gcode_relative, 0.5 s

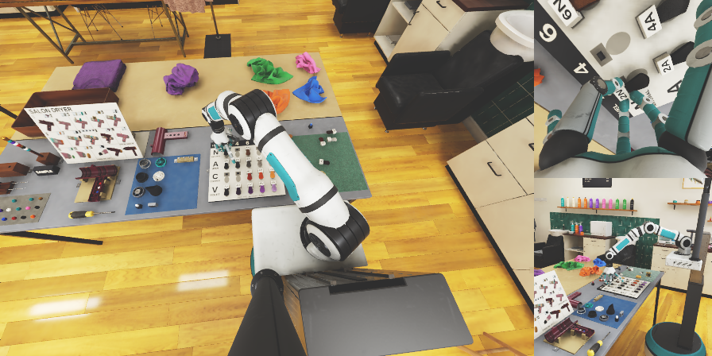R 608 354 850, -3 -4 -100, -8 100 -4, 23, tips 0 -15 149, 111 -36 130, 10 18 146, -12 20 147, -111 -36 130. Base. Camera 4 184 1687, 42 -4 -90, -10 -100 0

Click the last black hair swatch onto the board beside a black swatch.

G91 G1 X-0.3 Y0.1 Z-16.0 A0.0 B0.0 C0.0 S7.8
